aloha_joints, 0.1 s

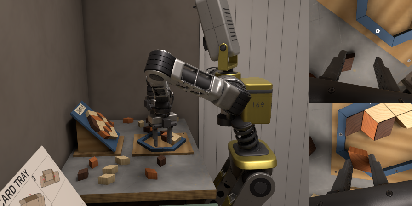R joints 85 49 -82 123 -91 95 45, 362 -163 98, 0 0 -100, -48 88 0, 32. L joints 120 22 -121 126 -78 57 32, 311 58 76, 2 -4 -100, -88 -48 0, 54. Torso joints 381. Base. Camera 240 1313 538, 8 -97 -23, -100 -8 -2
[2.091, 0.385, -2.115, 2.203, -1.362, 1.001, 0.562, 0.49, 1.485, 0.851, -1.429, 2.139, -1.580, 1.664, 0.781, 0.29, 0.381, 0.000, 0.000, 0.000]

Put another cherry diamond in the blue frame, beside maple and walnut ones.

[2.095, 0.461, -2.153, 2.234, -1.378, 1.020, 0.495, 0.49, 1.475, 0.751, -1.437, 2.217, -1.585, 1.667, 1.116, 0.26, 0.381, 0.000, 0.000, 0.000]
